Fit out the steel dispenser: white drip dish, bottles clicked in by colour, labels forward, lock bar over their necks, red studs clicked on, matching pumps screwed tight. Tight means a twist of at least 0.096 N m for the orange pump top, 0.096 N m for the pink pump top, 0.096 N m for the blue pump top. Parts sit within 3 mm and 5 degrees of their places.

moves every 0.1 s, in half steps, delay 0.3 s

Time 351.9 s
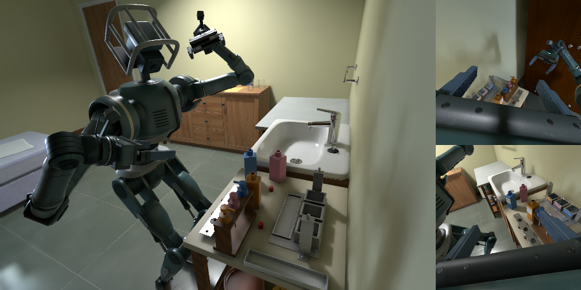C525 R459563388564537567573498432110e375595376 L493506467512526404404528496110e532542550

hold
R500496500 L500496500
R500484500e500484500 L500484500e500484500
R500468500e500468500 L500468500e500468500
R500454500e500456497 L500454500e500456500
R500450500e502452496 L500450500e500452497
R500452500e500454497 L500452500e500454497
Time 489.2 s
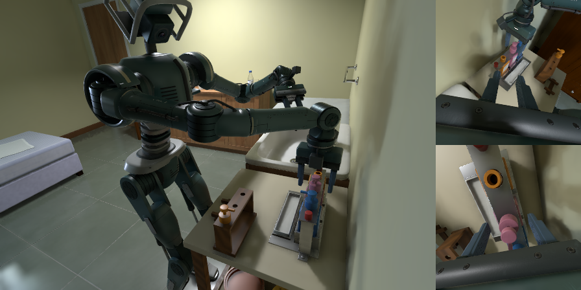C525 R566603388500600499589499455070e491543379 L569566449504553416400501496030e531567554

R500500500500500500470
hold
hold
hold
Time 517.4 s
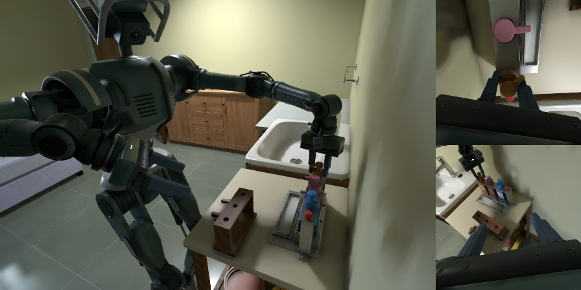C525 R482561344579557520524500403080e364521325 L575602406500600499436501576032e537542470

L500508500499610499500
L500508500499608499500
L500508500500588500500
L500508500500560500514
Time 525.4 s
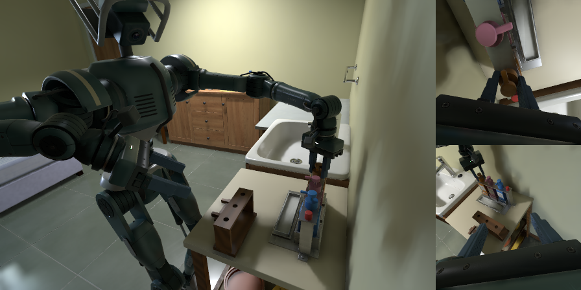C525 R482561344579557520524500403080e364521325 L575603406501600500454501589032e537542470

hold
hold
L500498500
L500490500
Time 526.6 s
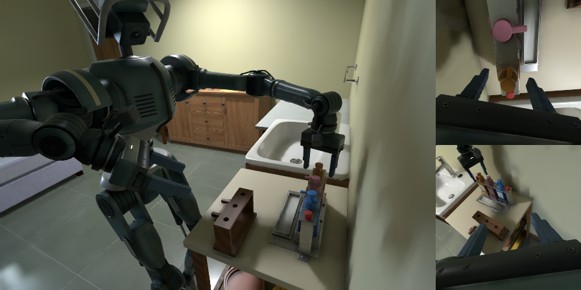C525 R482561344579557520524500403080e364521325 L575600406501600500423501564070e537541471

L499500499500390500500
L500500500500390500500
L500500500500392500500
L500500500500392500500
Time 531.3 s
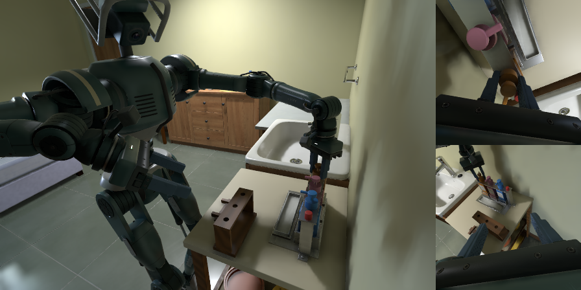C525 R482561344579557520524500403080e364521325 L575604406500600500467501594032e537541470

hold
hold
L500498500
L500488500
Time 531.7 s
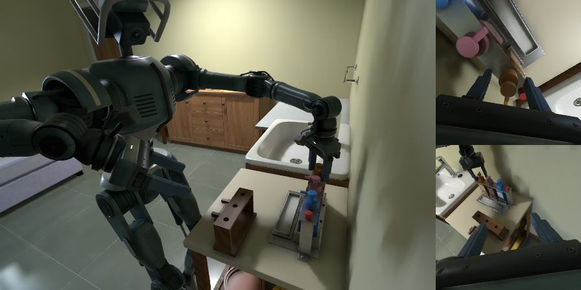C525 R482561344579557520524500403080e364521325 L575603406500600500481501598064e537541470

L500478500500492500500
L500484500500454500500
L500494500500414500500
L500500500500396500500
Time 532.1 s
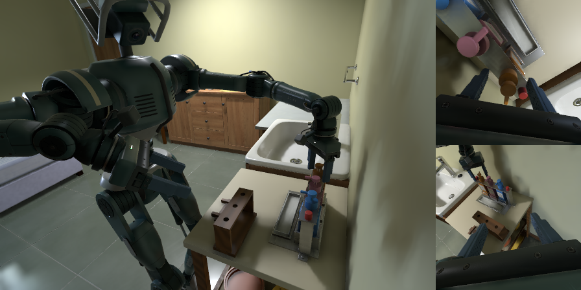C525 R482561344579557520524500403080e364521325 L575603406500600500480501598070e537541470

L500500500500392500500
L500500500500390500500
L500500500500390500500
L500500500500392500500
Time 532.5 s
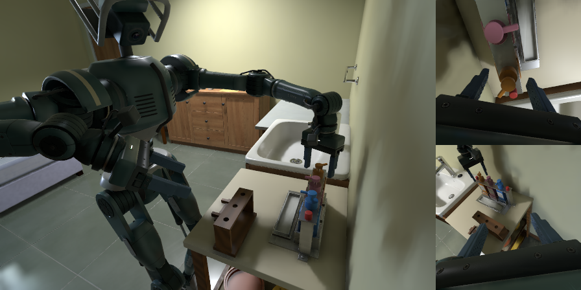C525 R482561344579557520524500403080e364521325 L575600406500600500433501574070e537540470

L500500500500392500500
L499500499500390500500
L499500499500390500500
L500500500500390500500
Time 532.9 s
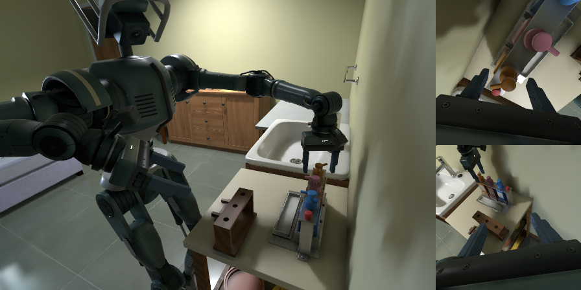C525 R482561344579557520524500403080e364521325 L575600406500600500400500502070e537541470

L501502501500392500500
L501502501500392500500
L500500500500390500500e497512503
L500498500500390500500
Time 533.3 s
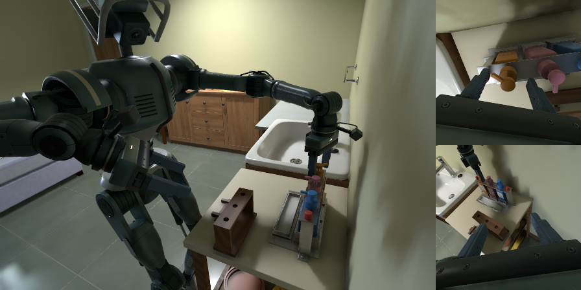C525 R482561344579557520524500403080e364521325 L575600405500600500431500428070e537541470

L500502500500398500470
L500512500500438500500
L499520499500478500500
L500516500
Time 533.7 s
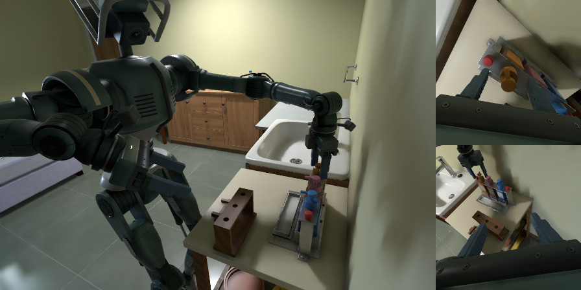C525 R482561344579557520524500403080e364521325 L575600406500600499515499401070e537543470

hold
hold
L500500500500500500487
hold
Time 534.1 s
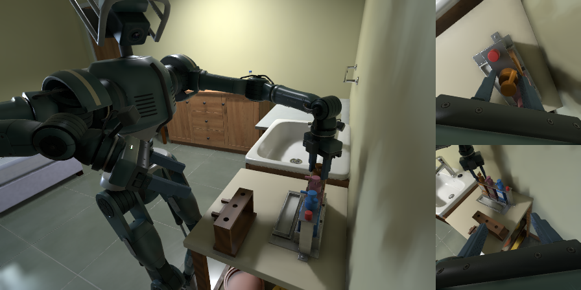C525 R482561344579557520524500403080e364521325 L575603406500600499533499406040e536545470

hold
hold
hold
L499500501500500500494
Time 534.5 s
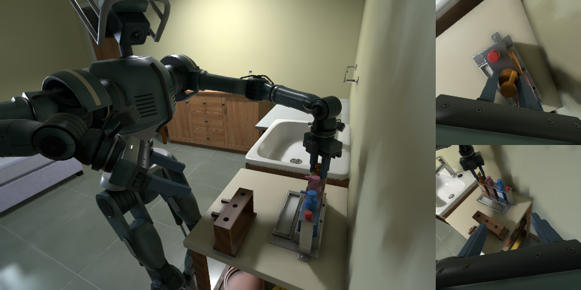C525 R482561344579557520524500403080e364521325 L575604406500600499533499406033e536545470

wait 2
L500500500500542500500
L500500500500586500500
L500500500500602500500
L500500500500600500500
L499500501500600500500
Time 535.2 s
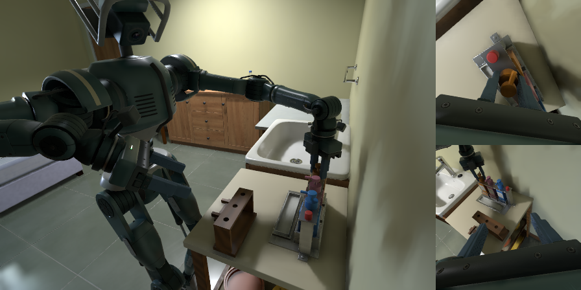C525 R482561344579557520524500403080e364521325 L575604406500600499522499402032e536545470

L499500501500600500500
L499500501500602500500
L500500500500602500500
L500500500500602500500
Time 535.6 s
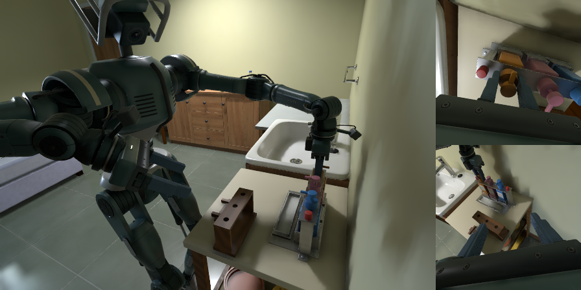C525 R482561344579557520524500403080e364521325 L575604406500600499449500414032e537544470

L500500500499602499500
L499500501499600499500
L499500501500600500500
L500500500500602500500
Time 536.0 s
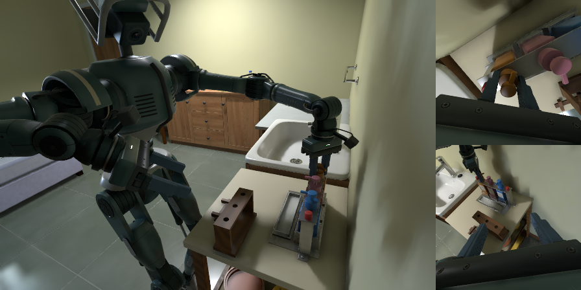C525 R482561344579557520524500403080e364521325 L575604406500600500404500474032e537543470

L500500500500602500500
L500500500500602500500
L500500500499600499500
L500500500499600499500
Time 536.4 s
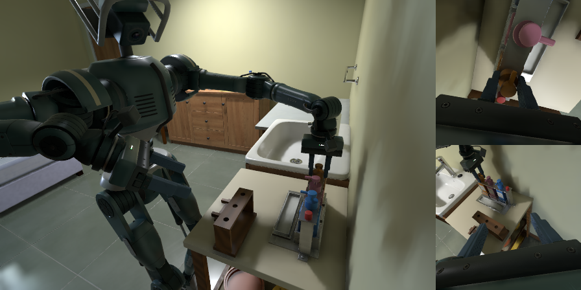C525 R482561344579557520524500403080e364521325 L575604406500600499417500556032e537542470

L500500500499602499500
L500500500499602499500
L500500500499602499500
L500500500500602500500
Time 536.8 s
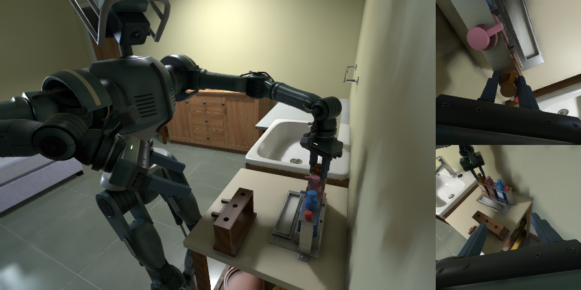C525 R482561344579557520524500403080e364521325 L575604406500600499468501595032e537542470

L500500500500594500500
L500500500500560500500
hold
hold
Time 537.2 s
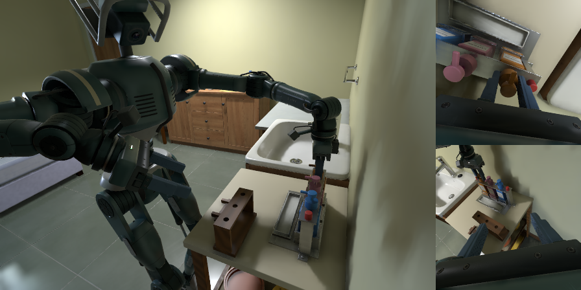C525 R482561344579557520524500403080e364521325 L575604406500600499543500590032e537541470

hold
L500500500499502499514
hold
hold
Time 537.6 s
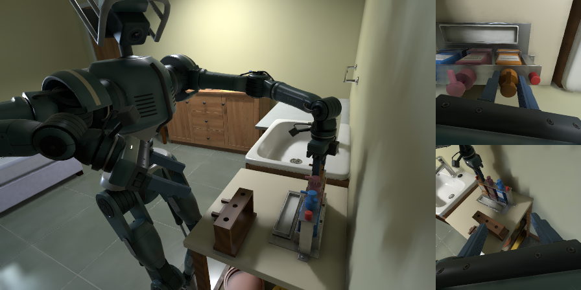C525 R482561344579557520524500403080e364521325 L575604406500600500564500577032e537541470

hold
hold
hold
L500474500
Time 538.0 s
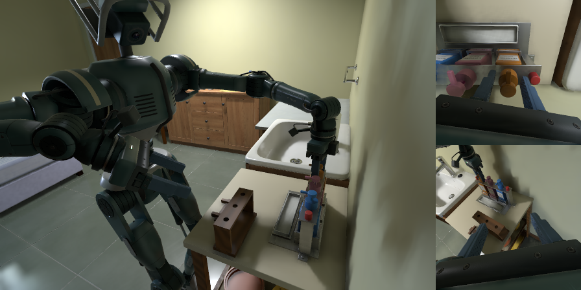C525 R482561344579557520524500403080e364521325 L575604406501600499565500576046e537541471

L500450500
L500444500
L500456500501494501500
L500474500501464501500
L500492500500432500500
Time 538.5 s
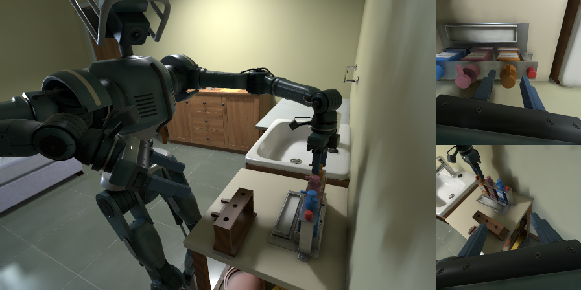C525 R482561344579557520524500403080e364521325 L575596406501600499565500576046e538537471

L500500500500418500500
L500500500499416501500
L500500500500414500500
L500500500500414500500
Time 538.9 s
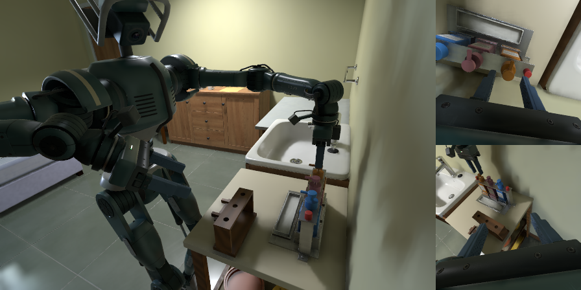C525 R482561344579557520524500403080e364521325 L575592406501600499536500593046e538536471

L500502500500416500500
L500500503499420501500
L497490508495442507500
L495478518491466514534
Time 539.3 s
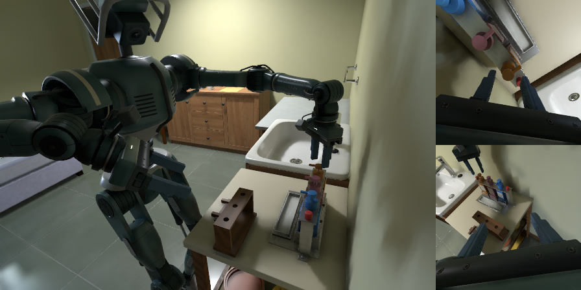C525 R482561344579557520524500403080e364521325 L575592406500600499472501596046e538536471

L492474529486476518500
L490476536485476519500
L490478539484474521500
L491478538482474519500
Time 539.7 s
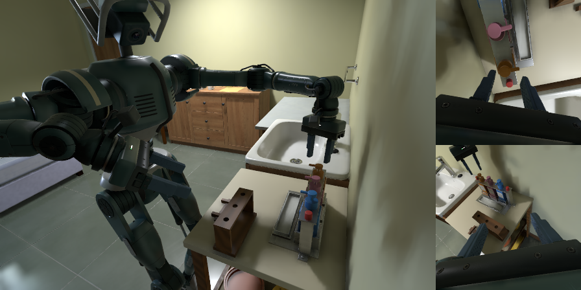C525 R482561344579557520524500403080e364521325 L574589408494600494438501579051e538536475

L493478539481474518500
L493478539479474516500
L493478539479474516500
L493478539478474515500
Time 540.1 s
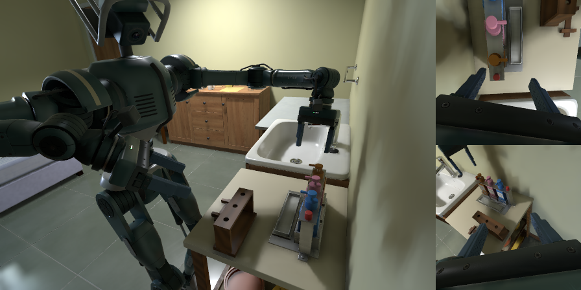C525 R482561344579557520524500403080e364521325 L572584417483596479424501565080e540537488

L494480538477474513500
L495480539477474513500
L495478539475474512500
L495478539476474509500
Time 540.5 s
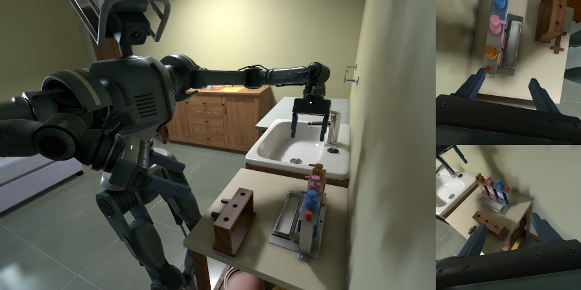C525 R482561344579557520524500403080e364521325 L570580425479589459412501548080e538540505

L495478539476474509500
L497478541474474507500
L498478540474474507500
L498478540474474505500
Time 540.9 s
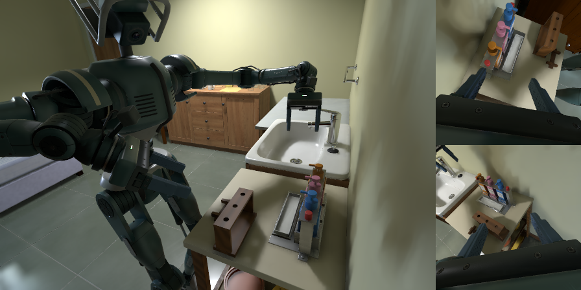C525 R482561344579557520524500403080e364521325 L569575434483578440404502529080e532542521

L500478538476474503500
L500478538476476503500
L500482530480480502500
L500488521486486499500
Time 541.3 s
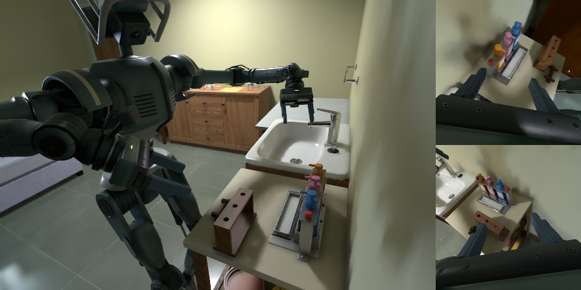C525 R482561344579557520524500403080e364521325 L569570443494564424400502509080e522542537

L500494511
L500498503497498500500
hold
L500500500
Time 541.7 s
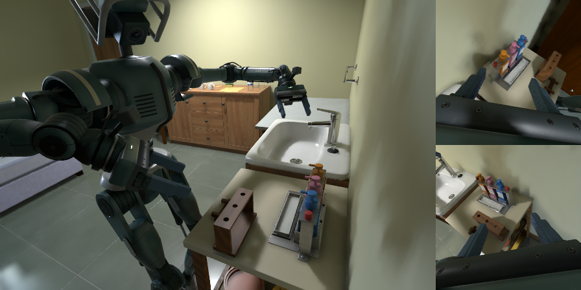C525 R482561344579557520524500403080e364521325 L569566449504554416400501496080e513538547

hold
hold
hold
hold
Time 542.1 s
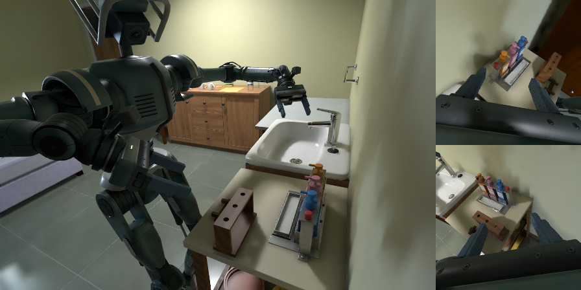C525 R482561344579557520524500403080e364521325 L569566449504553415400501495080e512538547

hold
hold
hold
hold
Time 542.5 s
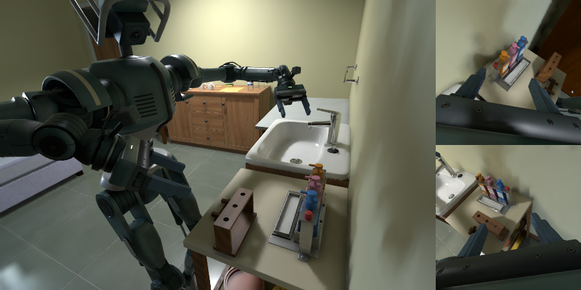C525 R482561344579557520524500403080e364521325 L569566449504553416400501496080e512538547

hold
hold
hold
hold
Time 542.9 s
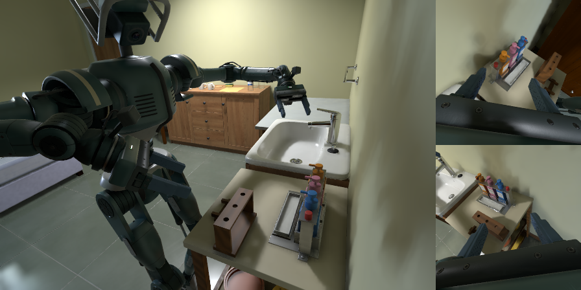C525 R482561344579557520524500403080e364521325 L569566449504553416400501496080e512538547

done
